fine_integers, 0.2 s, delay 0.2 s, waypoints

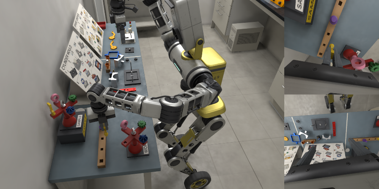R 361 -181 362, 0 0 -100, 0 100 0, 110. L 537 209 134, 1 0 -100, -100 -1 -1, 8. Base. Camera 511 887 915, -17 -72 -67, -96 26 -4
36064,-18142,36189,-2,-31415,-10,11000,53720,20879,13415,-22230,22103,-58,752,0,0,0

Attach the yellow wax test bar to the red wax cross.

36047,-18163,36188,-9,-31425,0,11000,48178,27741,18343,-27070,15842,48,0,0,0,1
